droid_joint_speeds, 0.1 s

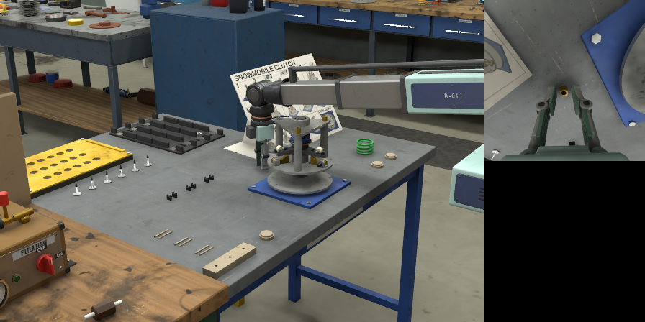R joints 3 80 179 179 0 -80 -63, 855 -48 22, 0 0 -100, -86 51 0, 27. Torso joints 701. Base. Camera -333 1516 795, 59 -72 -36, -78 -62 -2

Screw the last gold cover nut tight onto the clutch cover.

[0.00, 0.00, 0.000, 0.000, 0.00, 0.00, 0.00, 0.72, 0.000, 0.000, 0.000, 0.00]
